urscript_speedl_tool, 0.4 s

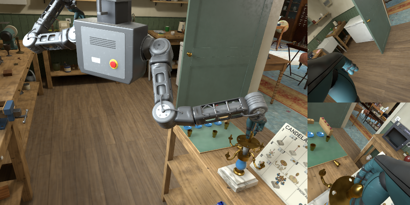R 477 579 860, 0 100 -1, 70 1 71, 30, tips 15 24 124, 24 69 125, 6 69 125, -10 40 64. L -498 290 1666, 0 100 0, -43 0 -90, 96, tips 15 12 123, 21 -106 124, 4 -106 125, -13 -107 122. Base. Camera 861, 3 46 89, 100 -6 0

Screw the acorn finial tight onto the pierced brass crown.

speedl(in_tool([-0.002, 0.000, 0.000, -0.01, -0.01, -1.87]), a=5) # right
rq_move(178) # right
set_thumb([0.000, 0.000, 0.000]) # right
set_index([0.000, 0.000, 0.000]) # right
set_middle([0.003, -0.001, 0.000]) # right
set_ring([0.000, 0.000, 0.000]) # right
speedl(in_tool([0.000, 0.000, 0.000, 0.00, 0.00, 0.00]), a=5) # left
rq_move(0) # left
set_thumb([0.000, 0.000, 0.000]) # left
set_index([0.000, 0.000, 0.000]) # left
set_middle([0.000, 0.000, 0.000]) # left
set_ring([0.000, 0.000, 0.000]) # left
set_base([0.000, 0.000, 0.000])
